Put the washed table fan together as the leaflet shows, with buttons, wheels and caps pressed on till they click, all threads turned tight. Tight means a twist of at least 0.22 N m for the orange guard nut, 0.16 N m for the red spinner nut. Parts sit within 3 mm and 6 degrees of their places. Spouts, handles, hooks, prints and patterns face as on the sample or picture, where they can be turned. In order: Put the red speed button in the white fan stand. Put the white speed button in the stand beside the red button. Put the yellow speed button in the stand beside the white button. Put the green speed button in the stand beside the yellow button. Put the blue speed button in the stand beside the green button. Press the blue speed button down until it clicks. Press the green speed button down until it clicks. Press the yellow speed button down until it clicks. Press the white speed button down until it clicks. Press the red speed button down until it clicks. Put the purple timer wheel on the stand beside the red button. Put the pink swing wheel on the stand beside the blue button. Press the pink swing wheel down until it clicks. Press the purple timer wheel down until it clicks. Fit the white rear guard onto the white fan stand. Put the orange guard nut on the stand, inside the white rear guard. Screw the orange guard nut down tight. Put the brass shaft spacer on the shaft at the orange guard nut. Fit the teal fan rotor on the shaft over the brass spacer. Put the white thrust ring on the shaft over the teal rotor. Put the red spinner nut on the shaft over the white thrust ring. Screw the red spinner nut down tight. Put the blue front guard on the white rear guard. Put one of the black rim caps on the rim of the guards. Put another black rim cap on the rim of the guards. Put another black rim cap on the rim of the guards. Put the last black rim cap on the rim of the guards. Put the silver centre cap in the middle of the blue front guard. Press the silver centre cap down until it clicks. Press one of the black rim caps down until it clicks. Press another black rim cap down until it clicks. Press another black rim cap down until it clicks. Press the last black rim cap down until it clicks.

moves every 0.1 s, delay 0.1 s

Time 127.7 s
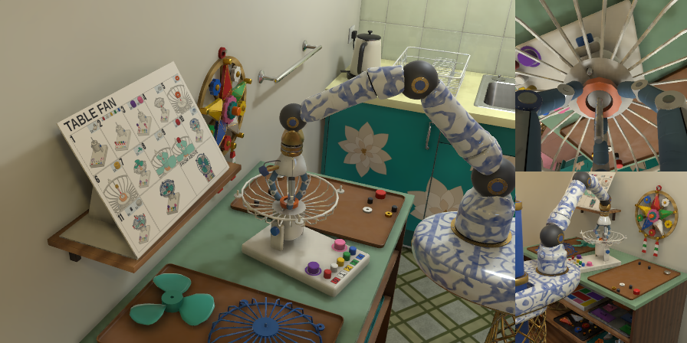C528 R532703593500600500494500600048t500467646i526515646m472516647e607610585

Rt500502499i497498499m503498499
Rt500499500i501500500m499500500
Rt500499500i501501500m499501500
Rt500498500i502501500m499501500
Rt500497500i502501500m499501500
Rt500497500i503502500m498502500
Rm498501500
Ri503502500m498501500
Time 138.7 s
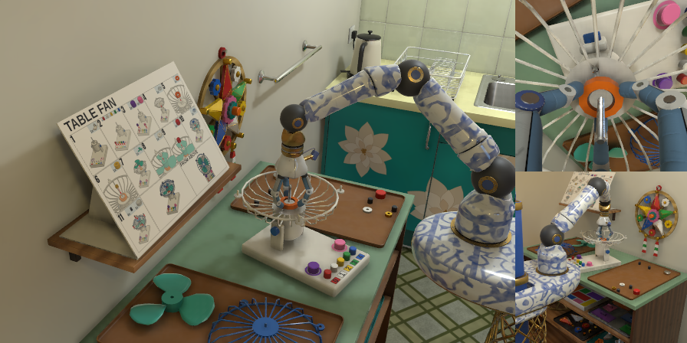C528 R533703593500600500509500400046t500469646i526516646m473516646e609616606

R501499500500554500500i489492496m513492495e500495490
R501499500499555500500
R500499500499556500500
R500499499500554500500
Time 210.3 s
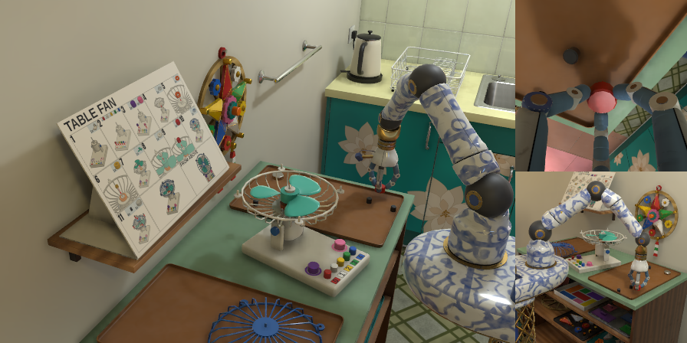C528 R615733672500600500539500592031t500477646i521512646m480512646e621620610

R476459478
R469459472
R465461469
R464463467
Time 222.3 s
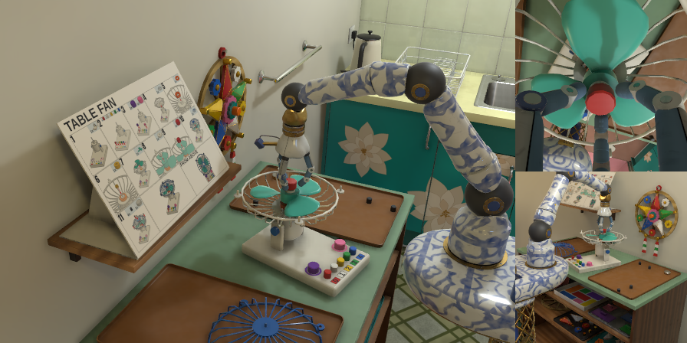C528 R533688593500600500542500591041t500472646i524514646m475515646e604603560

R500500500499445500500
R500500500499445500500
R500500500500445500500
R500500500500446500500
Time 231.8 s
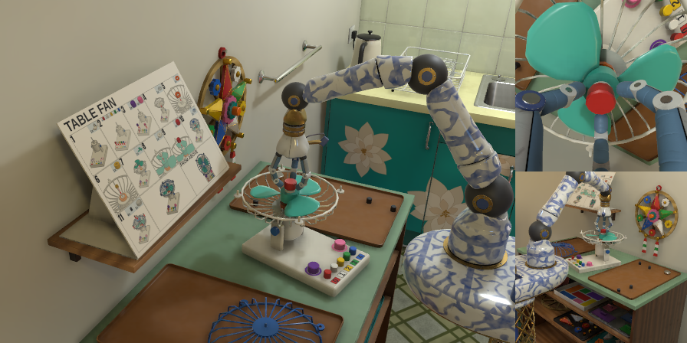C528 R533688593500600500485500401043t500471646i525515647m475514647e610604577

R500499500500447500500
R500500500500446500500
R500500500500446500500
R500500500500456500500
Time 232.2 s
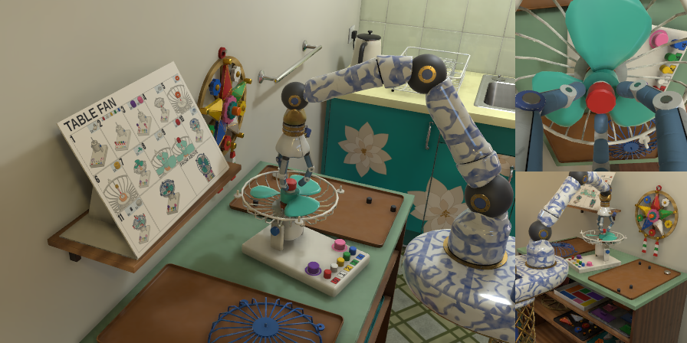C528 R533688593500600500561500421043t500471646i525515647m475514647e611605581

R500500500500477500500
hold
hold
hold
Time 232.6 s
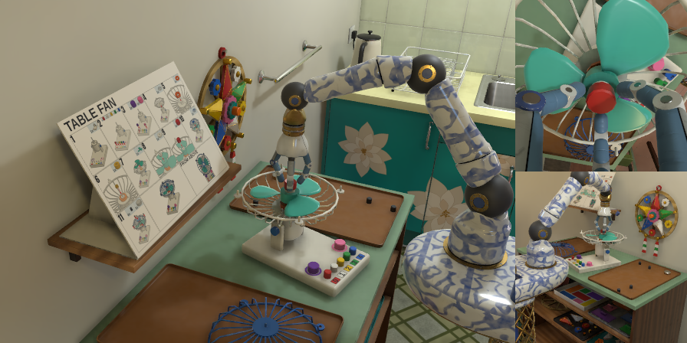C528 R533688593500600500582500443043t500471646i525515647m475514647e611606584

hold
hold
R500501500
hold
R500501500
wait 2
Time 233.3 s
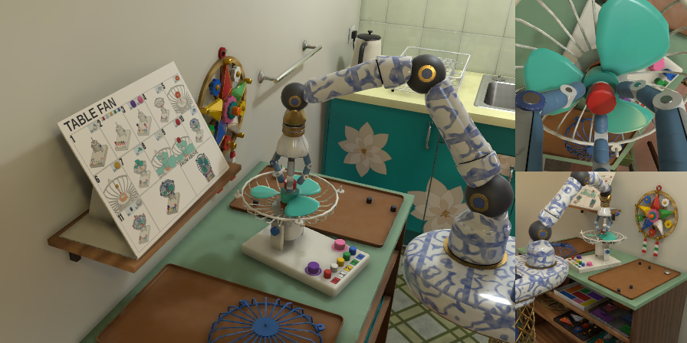C528 R533689593500600500582500442043t500471646i525515647m475514647e611606584

R500500500500502500500t500504500i496498500m504498500
R500500500500507500500t500509500i495497500
R500499500500525500500t500504500i495497500m504498500
R500499500500544500500i495497500m504497500
R500500500500553500500t500499500i499500500m504497500
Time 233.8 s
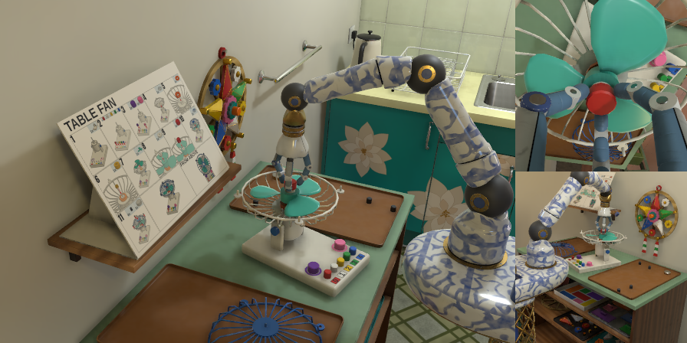C528 R533689593500600500571500430034t500476647i522512647m478513647e611606583

R500500500500555500500t500506498i493497497m505497497
R500499501500555500500t500511496i487494494m510493494
R500499501500554500500t500515494i482491491m515490492
R500498500500554500500t500513495
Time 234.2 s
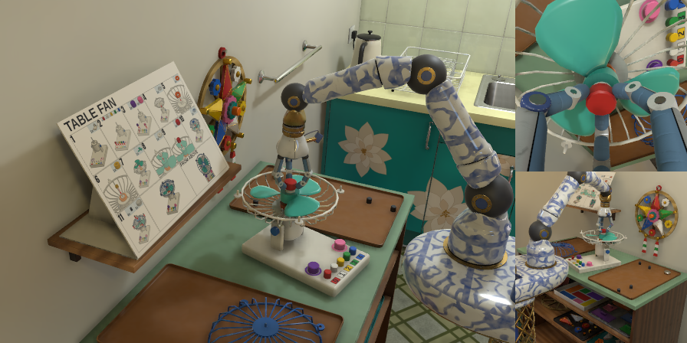C528 R533689593500600500499500400031t500477646i521511647m480513646e610604578

R500498500500555500500
R500498500500555500500m514489492
R500498500500555500500
R500498500500555500500
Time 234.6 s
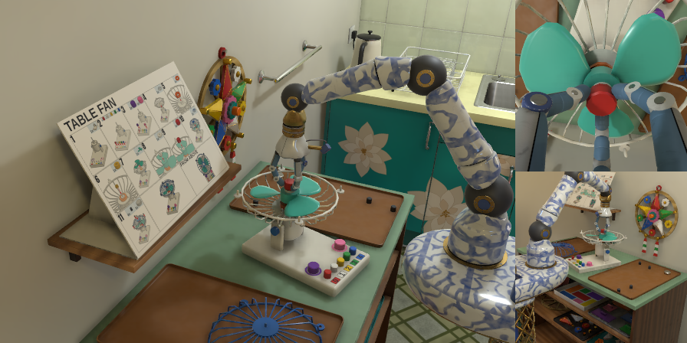C528 R533689593500600500427500432030t500477646i520511647m481512646e608603574

R500498500500555500500
R500498500500555500500
R500498501500555500500
R500498501500555500500
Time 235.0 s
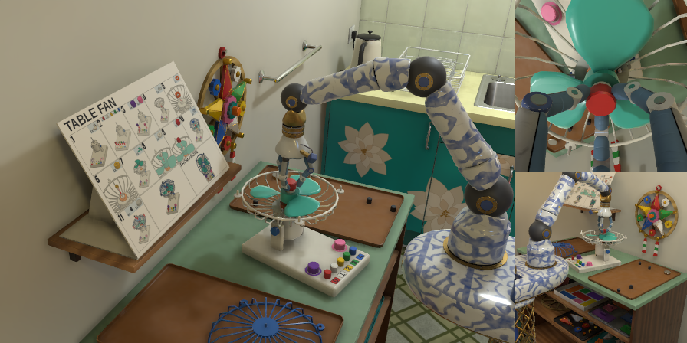C528 R533689593500600500400500506030t500477646i520511647m481512646e607603570

R501498500501555501500
R501498500501555501500
R501497500500554500500
R500497500500554500500m513489493
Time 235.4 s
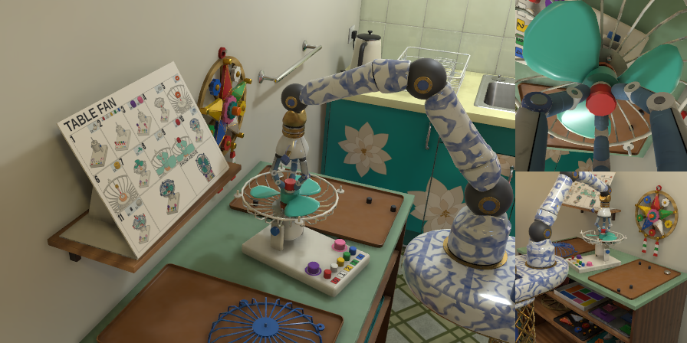C528 R533689593500600500436500577030t500477646i520511647m481512646e606603566

R500498501500554500500
R501497500500556501500
R501497500501555501500
R501497500501555500500
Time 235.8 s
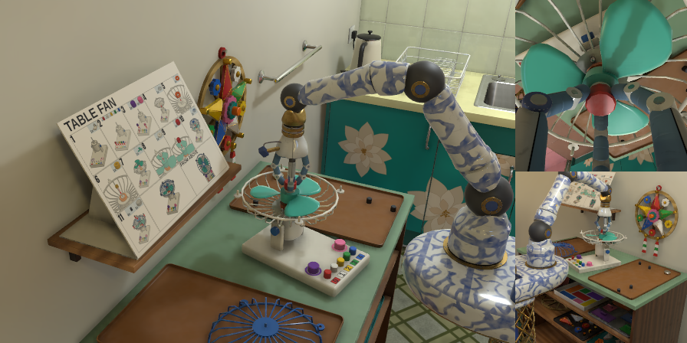C528 R532689593500600499511501599030t500477646i520511647m480511646e604603562

R501497500500555500500
R501497500500556500500
R501497500500555500500
R501497500501555500500
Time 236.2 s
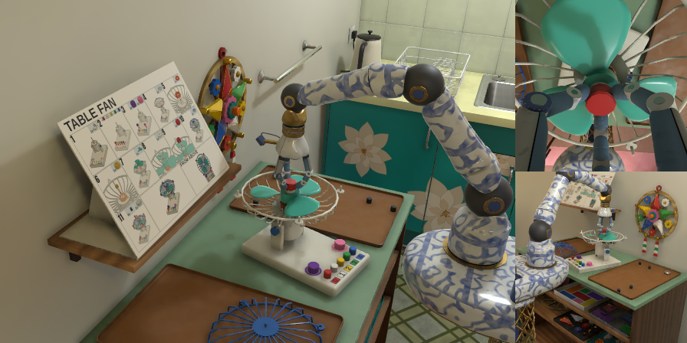C528 R532689593500600499580500560030t500477646i520511647m480511646e602604558

R501497500501551500500
R500497500500532500500
R500497500500512500500
hold
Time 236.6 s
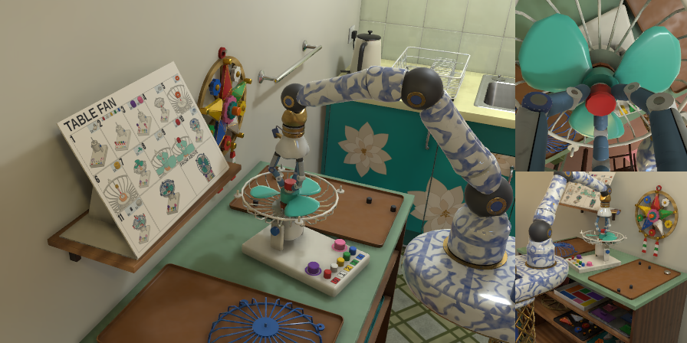C528 R532689593500600500600500496030t500477646i519511647m480511646e601605555

hold
R501498500500498500500t500506497i492496496m508494496
R501498500500496500500t500499500i500499500m501500500
R501498500500495500500i501500500m499501500
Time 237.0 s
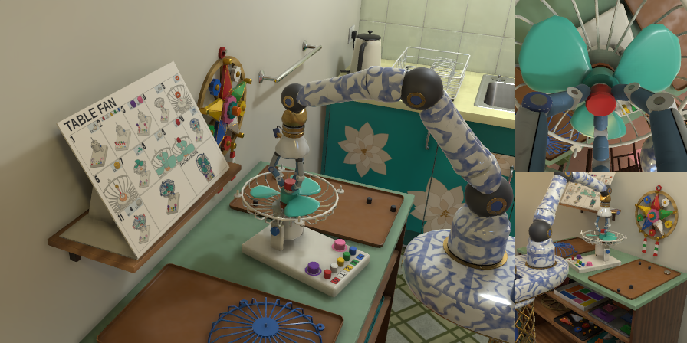C528 R532689593500600500600500495030t500477646i519511647m479511646e601605554

R500498500500492500500t500499500i501501500m499501500
R500499500500475500500t500499500i502501500m499501500
R500500499500456499500t500498500i502501500m499501500
R501500500500448499500t500496500i505503500m497502500
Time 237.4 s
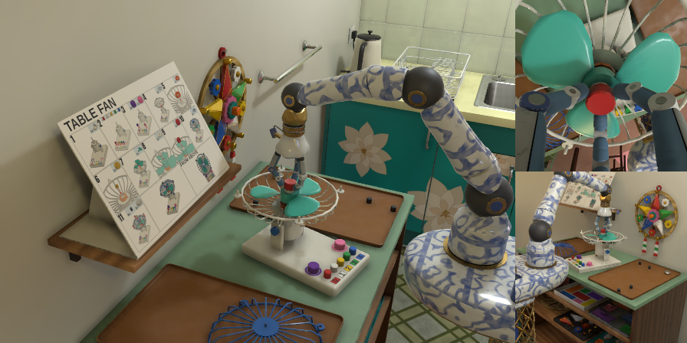C528 R532689593500600500599500515035t500475647i521513647m477512647e602605556

R500500500500446500500i504502500
R500500500500445500500
R500500500500446500500
R500500500500446500500
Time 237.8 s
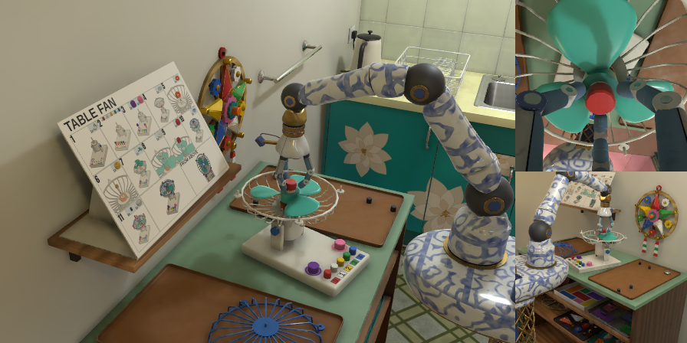C528 R533689593500600500559500581043t500471647i526515647m474514647e603604559

R500500500500446500500
R500500500500446500500
R500500500500446499500
R501499500500446499500
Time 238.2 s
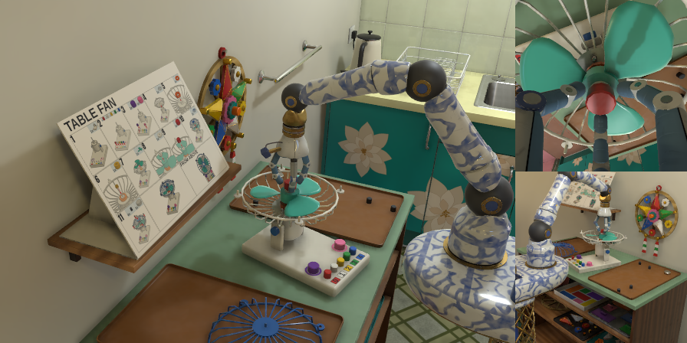C528 R532689593500600500482499598043t500471647i526515647m474514647e605603563

R500499500499445500500
R500500500499445500500
R500500500500446500500
R500500500500447500500
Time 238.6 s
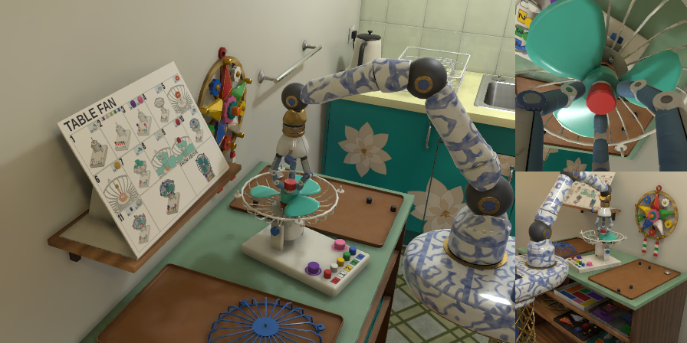C528 R533689593500600500416500555043t500471647i526515647m474514647e606603567

R500500500500446499500
R500500500500445499500
R500500500500445500500
R500500500500446500500
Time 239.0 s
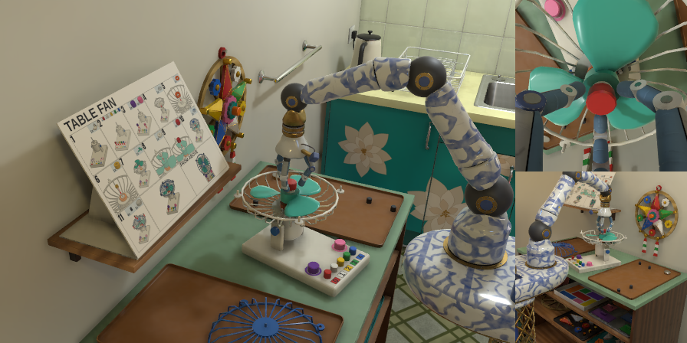C528 R533689593500600500403500478043t500471647i526515647m474514647e607603571

R500500500500446500500
R500500500500446500500
R500499500500445500500
R500499500500446500500
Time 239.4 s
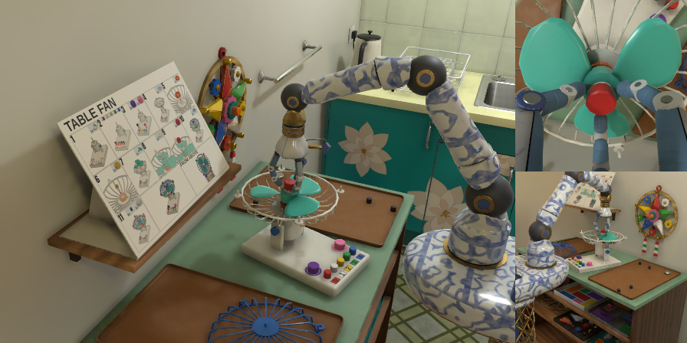C528 R533689593500600500449500414043t500471647i526515647m474514647e609604575

R500500500500446500500
R501500500500446500500
R501500500500446500500
R500500500500445500500
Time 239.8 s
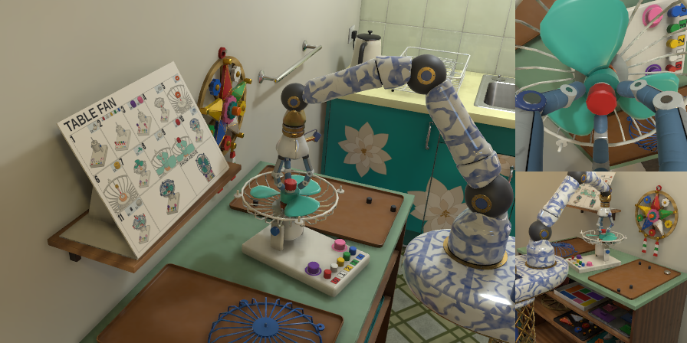C528 R533689593500600500526500403043t500471647i526515647m474514647e610605580

R500500500500450500500
R500499500500468500500
R500499500500488500500
R500500500
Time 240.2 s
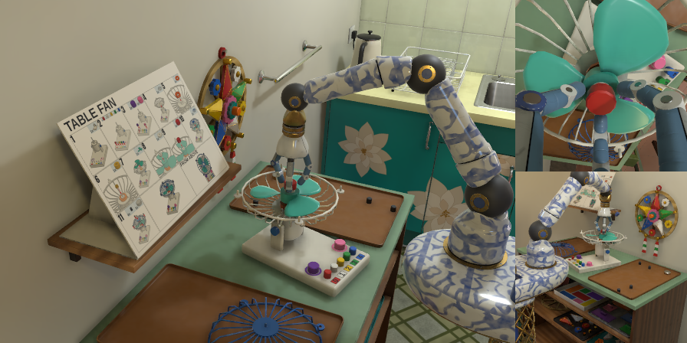C528 R533689593500600500581500441043t500471647i526515647m474514647e611606583

hold
Rt500503500i496498500m504499500
R500500500500502500500t500505500i495497500m506497500
R500500500500507500500t500505500i495497500
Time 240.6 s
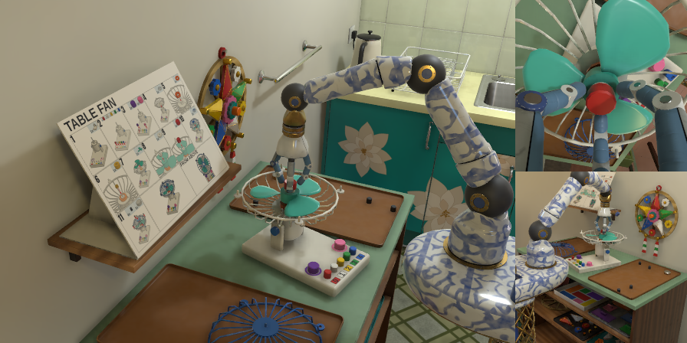C528 R533689593500600500582500442040t500472647i524514647m476514647e611606584

R500499500500525500500t500505500i494497500m505497500
R500499500500544500500i498499499m502499499
R500500500500553500500t500505498i493496497m508495497
R500500500500555500500t500510495i486493493m514491493
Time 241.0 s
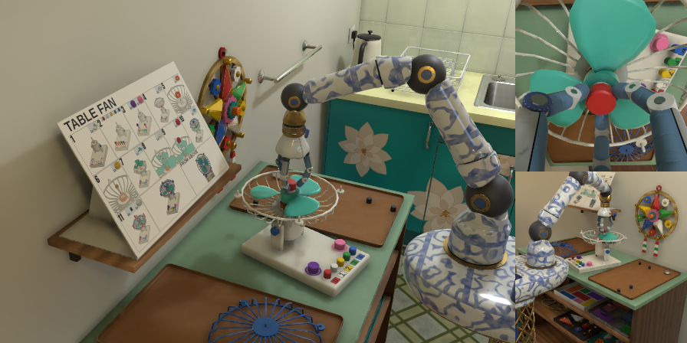C528 R533689593500600500548500412033t500476647i521511647m479513647e610605581

R500499500500555500500t500513494i482491491m517488491
R500499500500554500500
R500498500500555500500i483492492
R500498500500555500500i483493492
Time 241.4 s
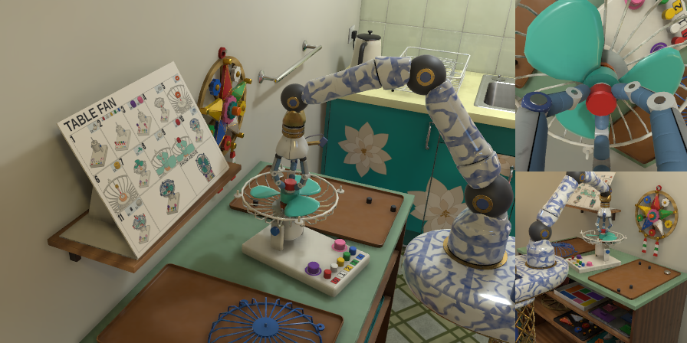C528 R533689593500600500470500405030t500477646i520510646m481512647e609604577

R500498500500555500500
R500498500500555500500
R500498500500555500500
R500498500501554500500
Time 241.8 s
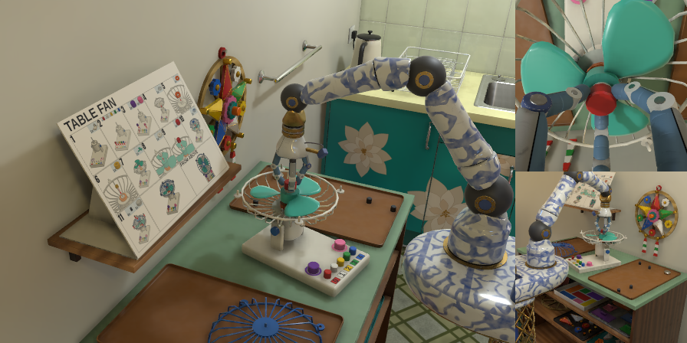C528 R533689593500600499410500457030t500477646i520511646m481512647e608604573

R501498500501555500500
R501498500500555501500
R500498500500555501500
R500497501500555500500
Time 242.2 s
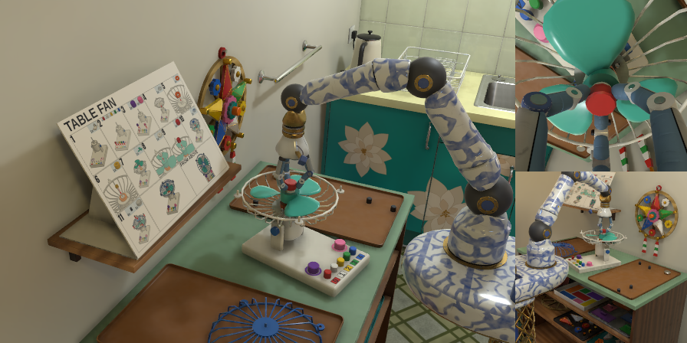C528 R533689593500600500407500536030t500477646i520511646m481512647e607603569

R500497500500555500500
R501498500500555500500
R501497500500555500500
R501497500501555500500
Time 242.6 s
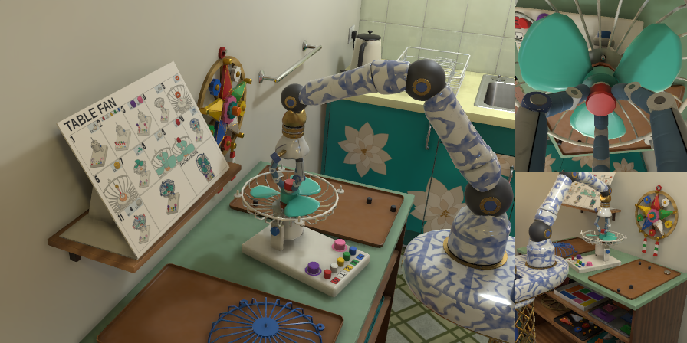C528 R533689593500600499462501593030t500477646i520511646m481512647e605603565

R501497500501554500500
R501497500500554500500i483494492m515488491
R500497500500555501500
R501497500501555500500
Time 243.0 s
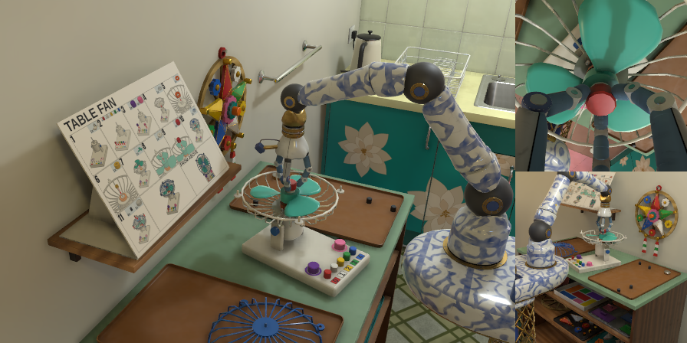C528 R532689593500600499541501591030t500477646i520511646m480511647e603604561

R501497500501555500500
R501497500500555500500
R501497500500555500500
R501497500500551500500
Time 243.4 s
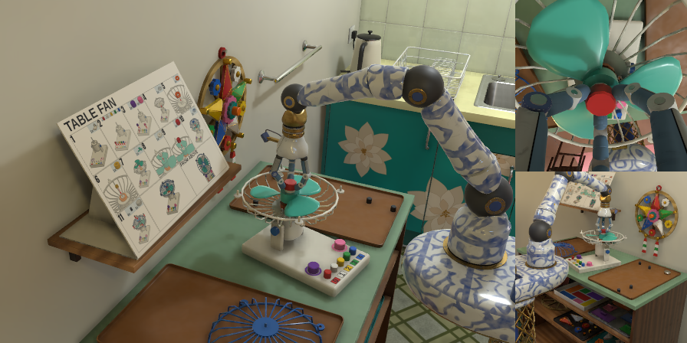C528 R532690593500600500594500533030t500477646i519511646m480511647e602604557

R501497500501533500500i484492493m517490491
hold
R500497500500502500500
hold
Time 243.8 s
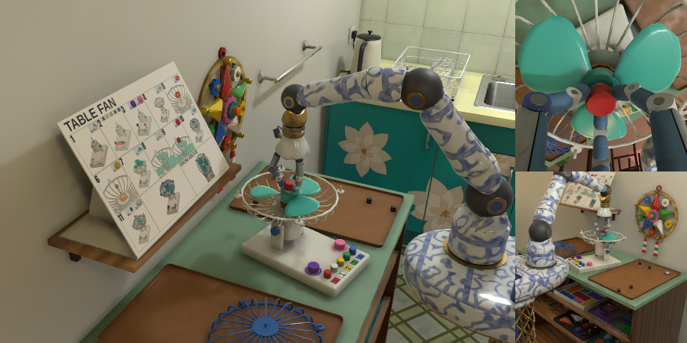C528 R532690593500600500600500494030t500477646i519511647m480511647e601605554

Rt500509496i488494494m513492493
R501497500500498500500t500503499i496498498m504497498
R501498500500496500500t500499500i501500500m499500500
R501498500500495500500t500499500i501500500m499500500
R500499500500492500500t500498500i501501500m499501500
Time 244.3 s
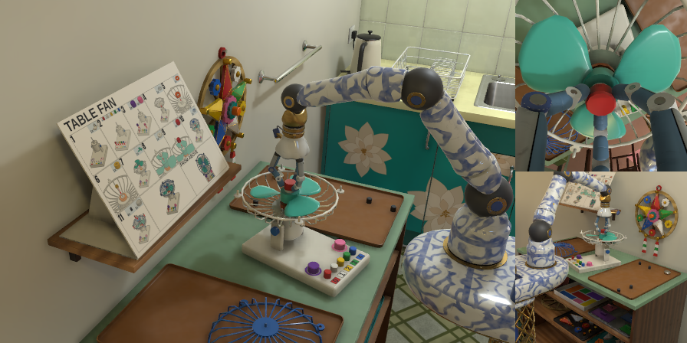C528 R533689593500600500600500497032t500476647i520512647m478511647e601605554

R500499500500475500500t500498500i502501500m499501500
R500500500500456499500t500495499i505503499m496503499
R501500500500447499500t500497500
R500500500500446500500i503501500m498502500
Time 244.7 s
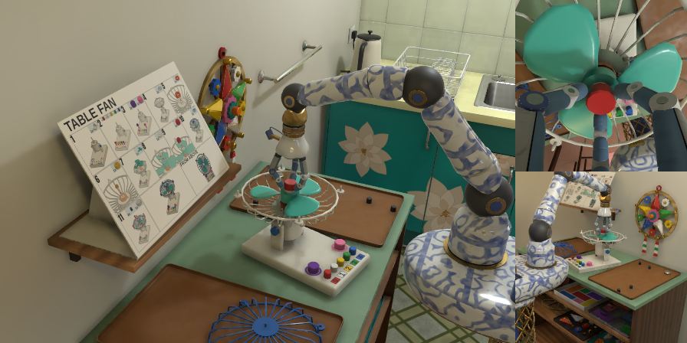C528 R533689593500600500594500533038t500472646i523513647m476513647e602604556

R500500500499446500500
R500500500500445500500
R500500500500446500500
R500499500500445500500
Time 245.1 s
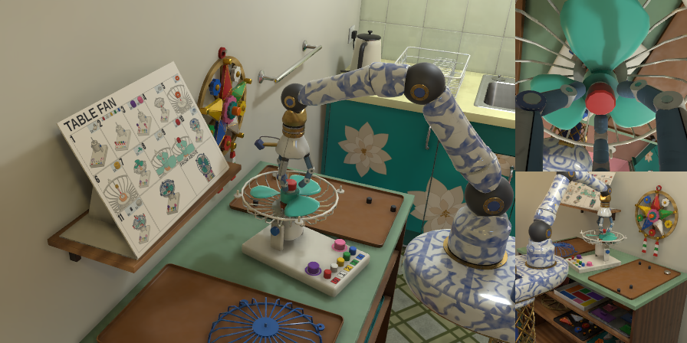C528 R533689593500600500542500591043t500471647i526515647m474515647e604604560

R500500500500446499500
R500500500500445499500
R500500500499446500500
R500499500499446500500
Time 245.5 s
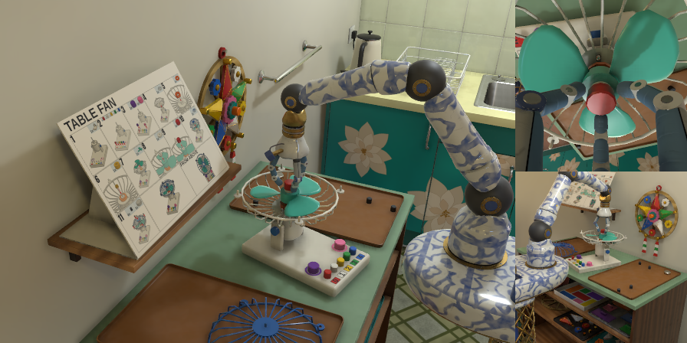C528 R533689593500600500463500593043t500471647i526515647m474515647e605603564

R501500500500446500500
R500500500500446500500
R500500500500445500500
R500500500500446500500
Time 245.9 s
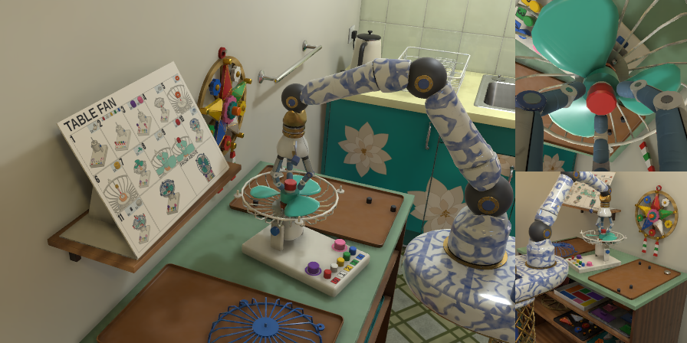C528 R533689593500600500407500538043t500471647i526515647m474515647e607603568

R500499500500445500500
R500499500500445499500
R500500500500446499500
R500500500500446500500
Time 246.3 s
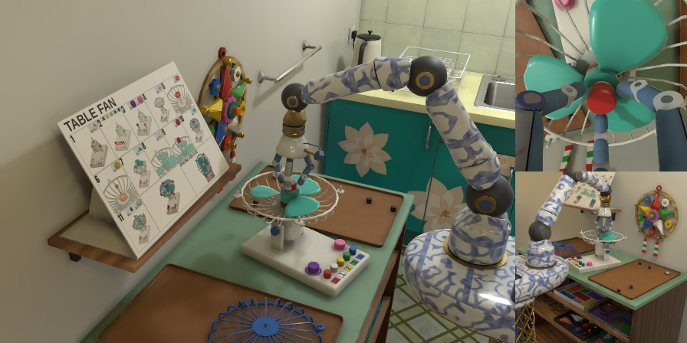C528 R533689593500600500409500459043t500471647i526515647m474515647e608603572

R500500500500446500500
R500500500500445500500
R500500500500445500500
R501500500500446500500
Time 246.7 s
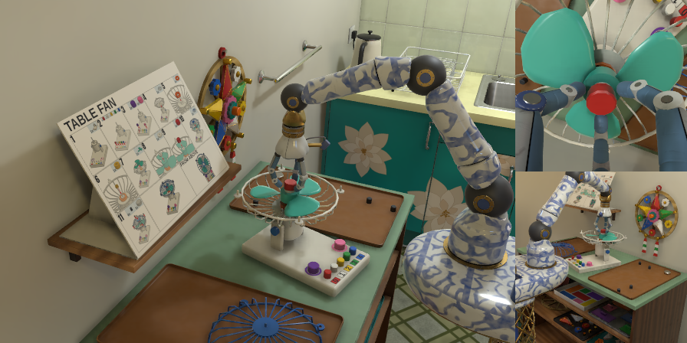C528 R532689593500600500467500406043t500471647i526515647m474515647e609604576

R501500500500446500500
R500500500500445500500
R500499500500446500500
R500499500500449500500
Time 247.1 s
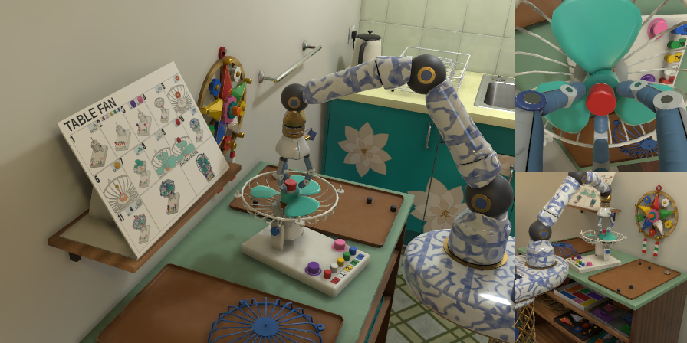C528 R533689593500600500545500411043t500471647i526515647m474515647e610605581

R500500500500468500500
hold
R500500500
hold
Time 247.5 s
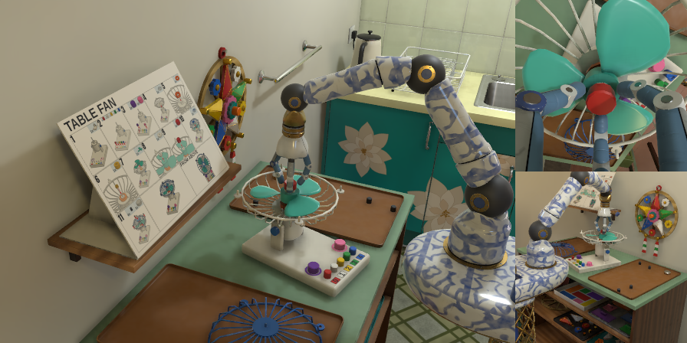C528 R533689593500600500582500442043t500471647i526515647m474515647e611606583

Rt500503500i497499500m503498500
R500500500500502500500t500505500i495498500m505497500
R500500500500507500500t500505500i495497500m505497500
R500499500500525500500t500505500i495497500m506497500
R500499500500543500500t500501500i495497500
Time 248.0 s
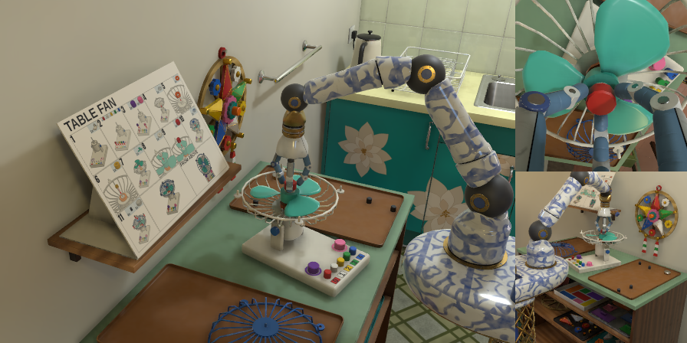C528 R533689593500600500579500439035t500475647i522513647m478513647e611606583

R500500500500551500500t500506498i492496497m508495496
R500500500500553500500t500512495i484493492m515490491
R500499500500553500500t500517492i479490488m520486487
R500499500500553500500
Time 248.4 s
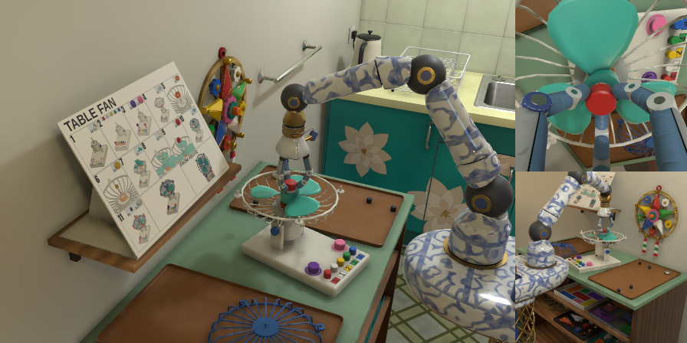C528 R533689593500600500521500402031t500477647i521511647m480512647e609605579

R500498500500553501500t500515493m519486489
R500497500500553501500i480491489
R500497500500553500500i480492489
R500498500500553500500
